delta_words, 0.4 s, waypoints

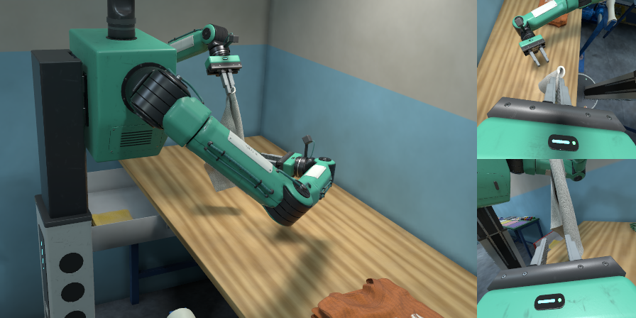R 117 653 1644, -91 2 42, 42 1 91, 35. L 3 458 1736, 30 74 -60, -89 0 -45, 6. Base. Camera 1696, 2 37 93, 100 -6 0

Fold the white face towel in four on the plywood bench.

R left 4 up 7 away 24 ccw 5 L away 1 tipaway 0 open 1 B500500500
